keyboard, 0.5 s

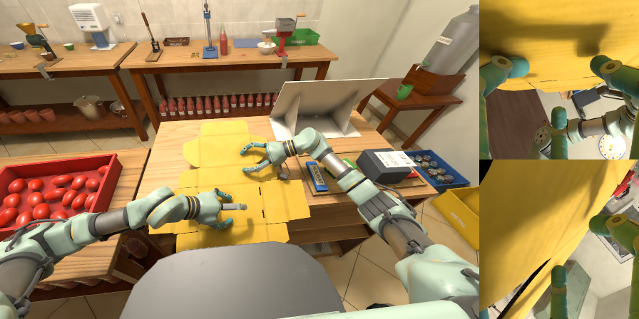R 29 510 456, -89 45 -1, -44 -86 -24, 66, tips 0 -41 147, 35 20 147, -35 20 147. L -21 531 279, 66 67 34, -42 -5 91, 66, tips 0 42 147, 34 -21 147, -36 -21 146. Base. Camera 1415, 0 73 68, 100 0 0

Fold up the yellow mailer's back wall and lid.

R> a1 x10 thumb 0 6 0 index -6 -3 1 middle 5 -4 1 L> a3 w2 k3 q4 l2 z5 index 3 1 0
